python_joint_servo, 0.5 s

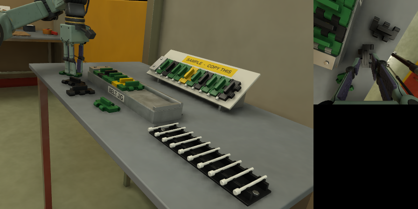R joints -43 103 66 135 64 96 -30, 492 -147 62, 0 -1 -100, -92 -39 0, 30. Torso joints 587. Base. Camera 190 -1006 269, 59 73 -34, 80 -59 11
arm.servo_j([-0.745, 1.802, 1.157, 2.360, 1.115, 1.679, -0.519])
arm.gripper.move(0.030)
torso.move(0.587)
base.move(0.000, 0.000, 0.000)

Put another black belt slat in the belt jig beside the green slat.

arm.servo_j([-0.744, 1.792, 1.187, 2.376, 1.140, 1.669, -0.516])
